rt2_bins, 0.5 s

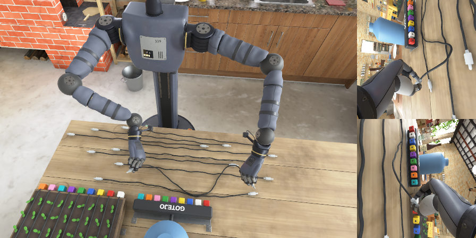R 590 -24 75, 57 -35 -74, 66 73 16, 2, tips 15 33 124, 16 58 126, 6 44 67, -10 41 60, -21 41 54. L 576 513 83, 34 37 -86, -64 76 8, 1, tips 14 -36 125, 16 -60 126, 7 -44 68, -10 -42 60, -22 -40 55. Base. Camera 971 241 990, -61 -8 -79, -14 99 1

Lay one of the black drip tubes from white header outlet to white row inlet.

0 134 118 134 127 141 196 254 128 128 128 128 128 128 128 128 128 128 128 128 128 128 128 132 48 128 124 121 56 255 128 128 128 128 128 128 128 128 128 128 128 128 128 128 128 128 128 128
